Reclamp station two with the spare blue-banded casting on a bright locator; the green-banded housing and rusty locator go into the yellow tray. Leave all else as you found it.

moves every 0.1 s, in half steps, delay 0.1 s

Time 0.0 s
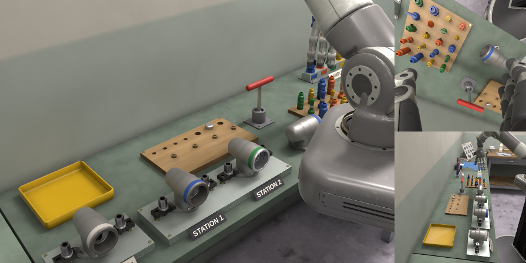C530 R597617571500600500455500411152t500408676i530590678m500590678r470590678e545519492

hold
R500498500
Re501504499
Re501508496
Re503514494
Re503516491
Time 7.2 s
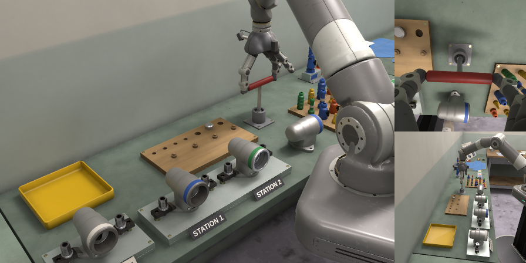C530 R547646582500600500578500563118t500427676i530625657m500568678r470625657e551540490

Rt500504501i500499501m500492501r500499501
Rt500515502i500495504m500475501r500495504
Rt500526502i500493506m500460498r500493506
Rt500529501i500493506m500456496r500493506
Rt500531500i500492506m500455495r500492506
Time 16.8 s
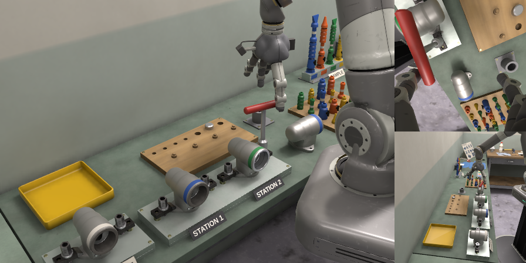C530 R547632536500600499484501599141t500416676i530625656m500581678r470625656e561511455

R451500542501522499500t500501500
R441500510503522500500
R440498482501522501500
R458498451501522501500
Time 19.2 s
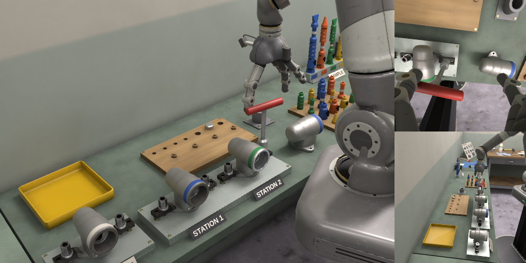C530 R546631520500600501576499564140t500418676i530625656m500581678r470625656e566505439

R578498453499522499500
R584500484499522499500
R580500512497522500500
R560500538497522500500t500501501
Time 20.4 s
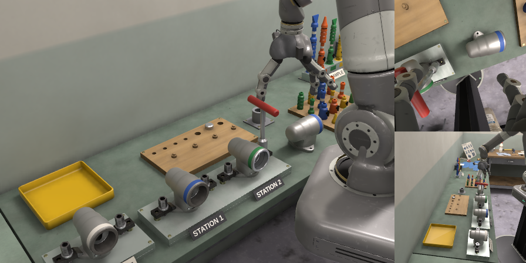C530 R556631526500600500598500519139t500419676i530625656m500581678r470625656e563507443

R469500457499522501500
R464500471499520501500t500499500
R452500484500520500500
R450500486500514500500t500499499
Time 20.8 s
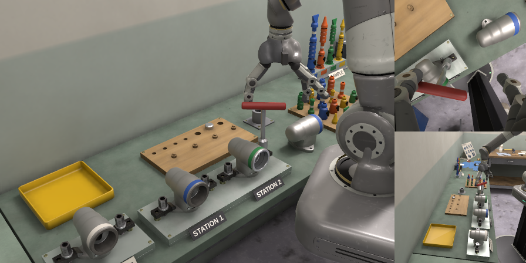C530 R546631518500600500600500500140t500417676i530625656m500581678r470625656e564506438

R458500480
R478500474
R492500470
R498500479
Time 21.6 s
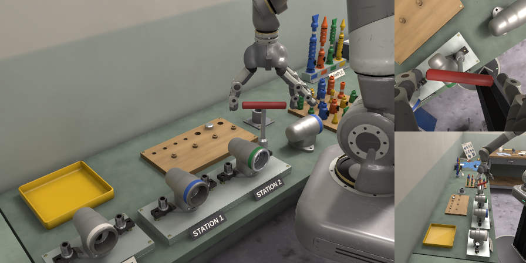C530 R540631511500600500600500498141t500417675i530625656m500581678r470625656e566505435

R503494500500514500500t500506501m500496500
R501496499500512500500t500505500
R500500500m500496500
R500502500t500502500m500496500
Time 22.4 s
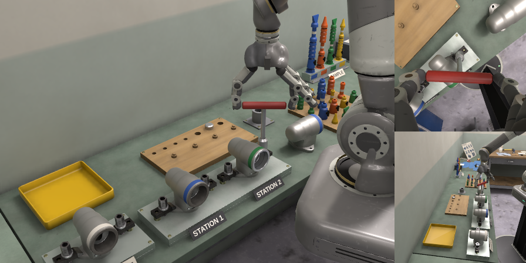C530 R540631511500600500600500490123t500425676i530625656m500571678r470625656e566505435

Rt500503500m500496500
Rt500503500m500496500
Rt500503500m500496500
Rt500499500m500501500
Rt500507501i500497503m500487501r500497503
Rt500519502i500493506m500470500r500493506
Rt500530501i500493506m500455496r500493506
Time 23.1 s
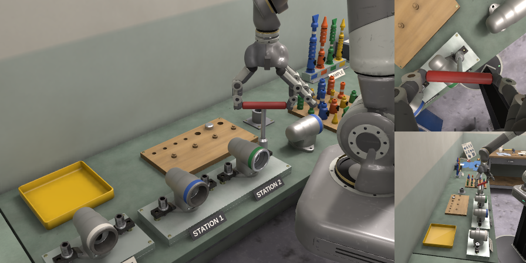C530 R540631511500600500600500490115t500428676i530623659m500566679r470623659e566505435

Ri500492506r500492506
Rt500531500i500492506m500456495r500492506
R500500500500496500500i500492506r500492506
R500500500500466500500i500492505r500492505
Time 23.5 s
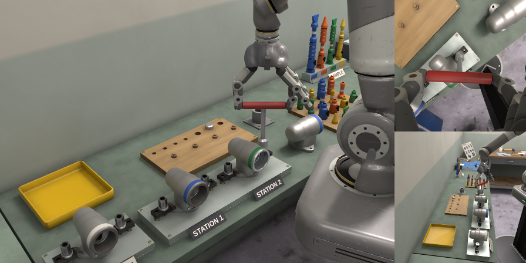C530 R540631511500600500600500492113t500429676i530613666m500566678r470613666e566505435

R500500500500430500500i500492505m500455495r500492505
R501500501500410500500i500492505r500492505
R499500501500404500500i500492505r500492505
R499500501500404500500i500492505r500492505
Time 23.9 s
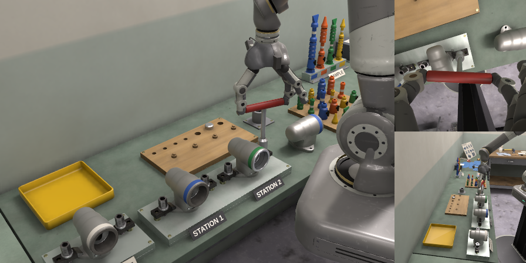C530 R540631511500600500586500551113t500429676i530604672m500566678r470604672e567505435

R500500500500404500500
R500500500500406500500
R499500501500406500500
R499500501500406500500
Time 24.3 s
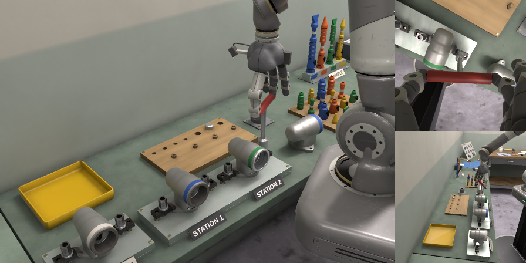C530 R540631512500600500530500595113t500429676i530598675m500566678r470598675e567505436

R500498500500404500500
R499498499500404500500
R499498499500406500500
R499498499500406500500
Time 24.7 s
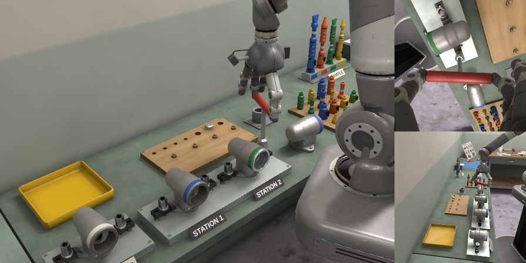C530 R540631512500600500459500591113t500429676i530598676m500565678r470598676e568505436

R500498500500404500500
R500498500499404499500
R500498500499406499500
R499498499500406500500
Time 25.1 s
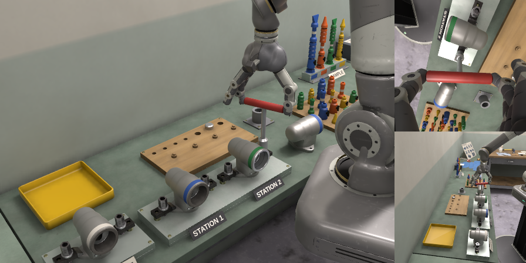C530 R540631511500600500405500532113t500429676i530598676m500565678r470598676e568505436

R501498499500404500500
R501498499500410500500
R500498500500448500500
R500496500500490500500
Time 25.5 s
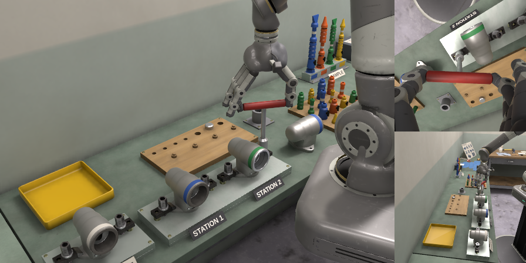C530 R540631511500600500402500482113t500429676i530598676m500566678r470598676e569505436

hold
hold
hold
R500478500
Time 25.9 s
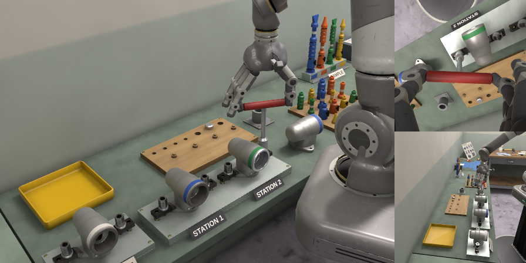C530 R540630511500600500401500483113t500429676i530598676m500565678r470598676e569505436

R500458500500502500500
R501448499500506500500
R500450497500512500500
R491448495500534500500
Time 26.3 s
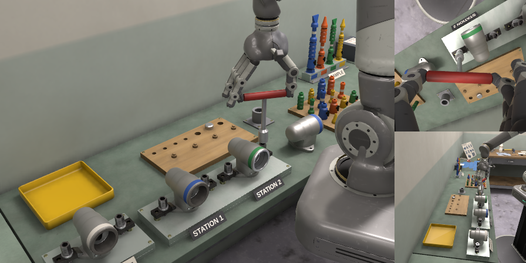C530 R540620511500600500401500488113t500429676i530598676m500565678r470598676e573504431

R483448486499558499500
R471460475499568499500
R461472468500570500500
R458484463500570500500
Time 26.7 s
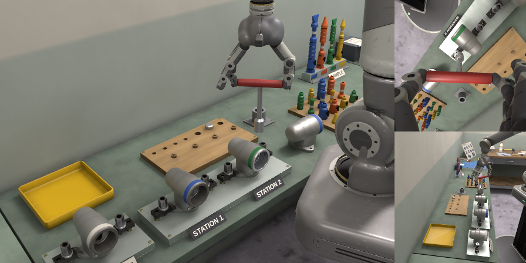C530 R534612506500600500407500536113t500429676i530598676m500565678r470598676e577503426

R455492460500570500500
R455498460499570501500
R452504460499570501500
R455512463500570500500
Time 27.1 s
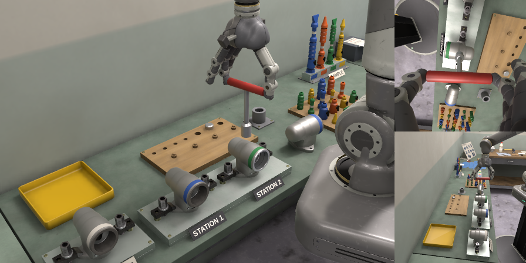C530 R524611498500600500438500579113t500429676i530598676m500565678r470598676e577503424

R460524464500568500500
R467538471499560501500
R474548478499550501500
R487550488499530501500
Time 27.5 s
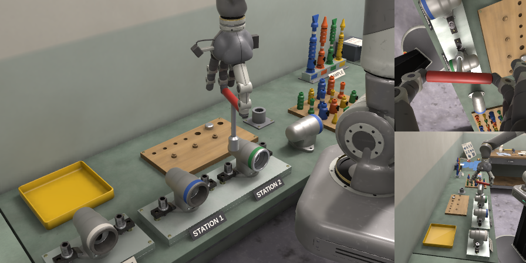C530 R516619491500600500479500598113t500429676i530598676m500566678r470598676e573503426

R496542493
R499522499
hold
hold
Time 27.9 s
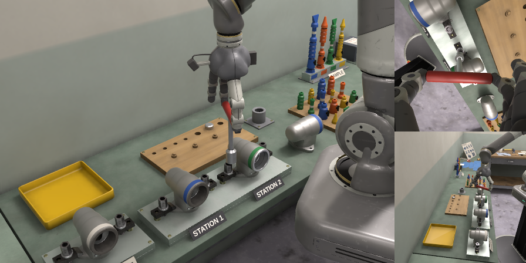C530 R515625490500600499484501599113t500429676i530598676m500565678r470598676e571503428

hold
R500500500
R496504499501500499500
R493506499503502500500
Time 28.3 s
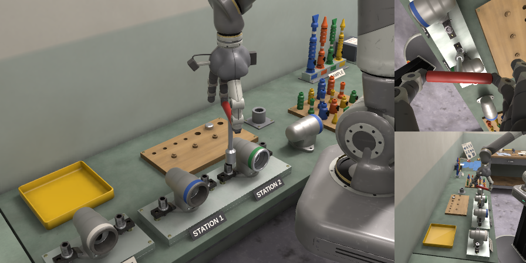C530 R515626490500600500484500599113t500429676i530598676m500565678r470598676e571503428

R490506499
R493506499
R497508500
R500510500
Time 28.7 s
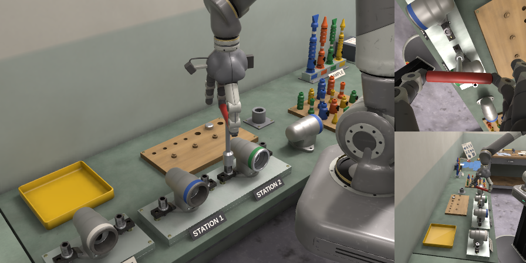C530 R514628490500600501484499599113t500429676i530598676m500565678r470598676e569504429

R500510500
R500510500
R500510500
R503508500
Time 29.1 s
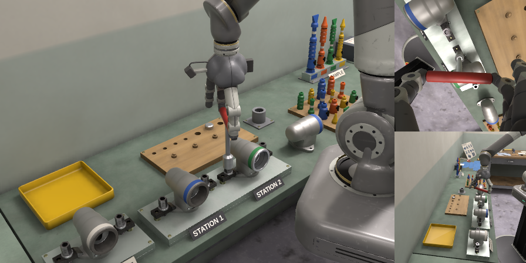C530 R513630490500600501484499599113t500429676i530598676m500565678r470598676e568504430

R503508500
R500508500
R499506499
hold
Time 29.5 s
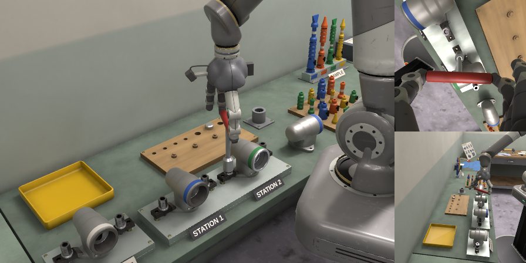C530 R514632490500600501484499599113t500429676i530598676m500566678r470598676e567504431

R500498500
hold
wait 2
R500498500501464499500
R500498500501428499500
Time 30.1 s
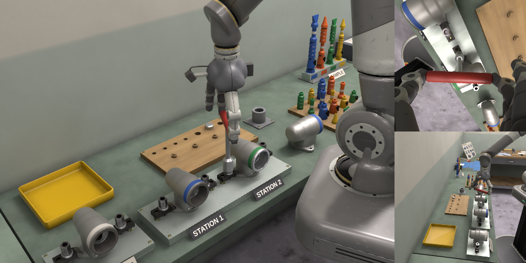C530 R514632490500600501481499598113t500429676i530598676m500565679r470598676e567504431

R500498500500414500500
R500498500500414500500
R500498500500414500500
R499498499500420500500
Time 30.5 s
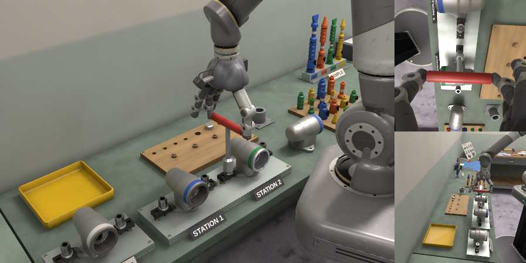C530 R513632490500600501426499567113t500429676i530598676m500565678r470598676e567504431

R500498500500450500500
hold
hold
hold
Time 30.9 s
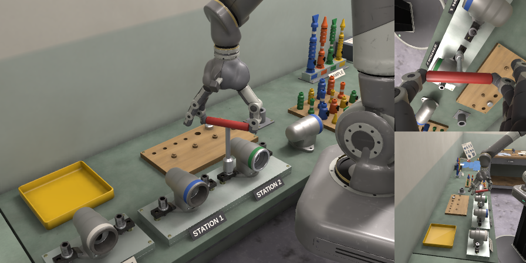C530 R513632490500600501409499541113t500429676i530598676m500565678r470598676e567504431

R501500499500500500500t500515501m500477500
R501502499t500499500m500500501
Rt500498500m500501500
R500500500t500497500m500502500
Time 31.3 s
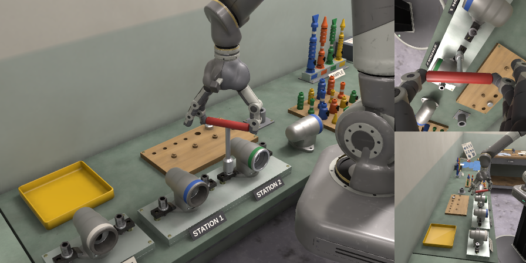C530 R514632490499600501409499541117t500428676i530598676m500568679r470598676e567504431

Rt500497501m500502500
Rt500491501i500508496m500511500r500508496
Rt500491500i500514491m500512500r500514491
Rt500494499i500518488r500518488
R497500492i500512491r500512491
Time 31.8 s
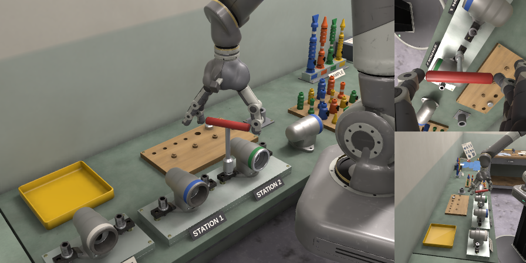C530 R513633490500600501409499541138t500418677i530610669m500580679r470610669e567504431

R492500482i500512490r500512490
R478500474i500509492r500509492
R461500468
R452500490499506499500i500504497r500504497
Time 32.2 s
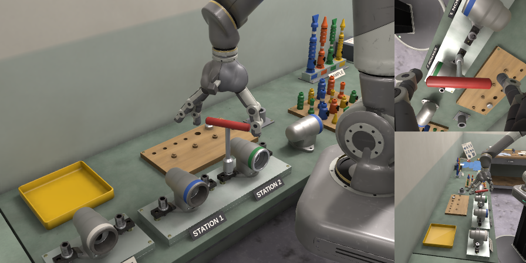C530 R509633485500600501409499541140t500418676i530622658m500580679r470622658e567504430

R452500524499516499500
R477500544499522501500
R510500551500522503500
R532498556501522501500
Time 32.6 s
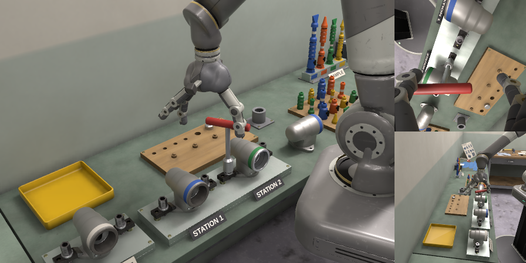C530 R503633491500600500415500552139t500418676i530624657m500580679r470624657e561506435

R537500566500522500500
R522500576500522500500t500499500
R501500583500522500500
R476500577500522500500r500501500
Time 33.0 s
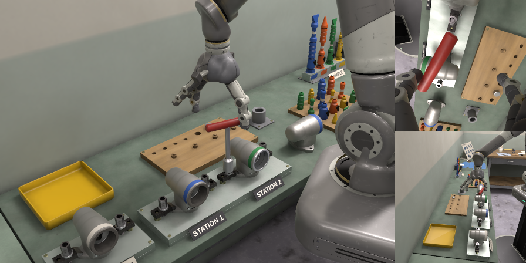C530 R509632506500600500425500566140t500417676i530624657m500580679r470624657e557508443

R453500561501522499500
R441500533503522500500
R436498503501522501500t500501500
R447498472501522501500
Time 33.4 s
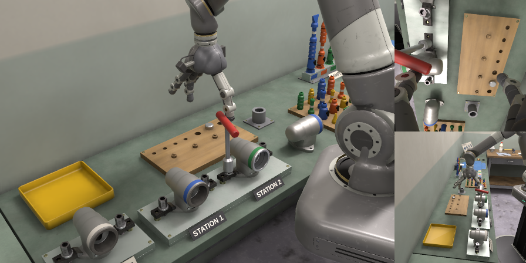C530 R498632516500600500437500578141t500416676i530624657m500580679r470624658e548512449

R465498450501522501500
R494498436501522501500
R522498433500522500500
R552500442500522500500
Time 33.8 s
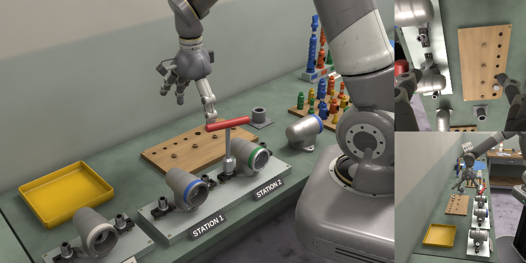C530 R493632505500600501451499587140t500418676i530624657m500581679r470624658e551510442

R574500457500520500500
R587498487500520500500
R592498516499522499500
R579500545499522499500
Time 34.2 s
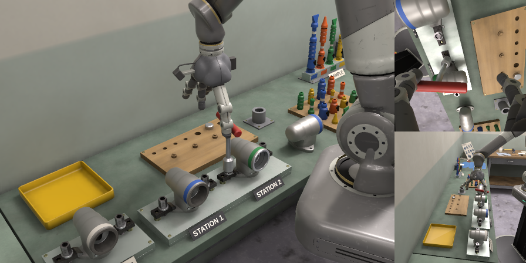C530 R510632499500600501466499594140t500418676i530624657m500581679r470624658e562506436

R560500565499522499500t500500501
R533500576499522499500
R506500578499522499500
R478500567501522499500
